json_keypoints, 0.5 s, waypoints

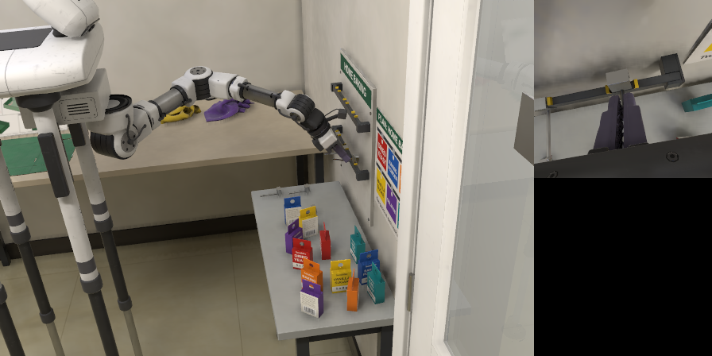R 912 33 269, 60 -1 -80, -1 -100 0, 4. Base. Camera 506 -1520 1093, 9 87 -48, 99 -14 -7
{"arm": {"points": [840.7, 34.2, 365.2, 912.2, 45.0, 268.7, 912.0, 21.3, 268.8]}, "base": [0.0, 0.0, 0.000]}

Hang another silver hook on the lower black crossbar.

{"arm": {"points": [829.2, 35.5, 349.0, 907.5, 43.9, 257.9, 907.3, 23.9, 258.1]}, "base": [0.0, 0.3, 0.000]}
